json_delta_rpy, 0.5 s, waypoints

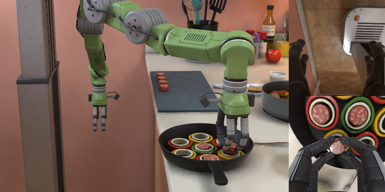R 481 -602 958, 0 0 -100, -13 99 0, 8, tips 19 -11 146, 18 13 146, -18 14 146, -18 -12 146. L 86 283 679, 0 0 -100, 0 -100 0, 126, tips 18 74 147, 18 -74 147, -18 -74 147, -18 74 147. Base. Camera 211 -1710 1455, 4 95 -31, 100 -4 0

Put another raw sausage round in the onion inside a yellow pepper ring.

{"right": {"position": {"x": -0.4, "y": 0.4, "z": -7.2}, "rotation": {"roll": -0.1, "pitch": -0.1, "yaw": 0.1}, "grip": 0.07, "thumb": {"thumb_x": 0.0, "thumb_y": -1.0, "thumb_z": 0.0}, "index": {"index_x": 0.0, "index_y": 1.0, "index_z": 0.0}, "middle": {"middle_x": 0.0, "middle_y": 1.0, "middle_z": 0.0}, "ring": {"ring_x": 0.0, "ring_y": -1.0, "ring_z": 0.0}}, "left": {"position": {"x": 0.0, "y": 0.2, "z": -0.1}}}
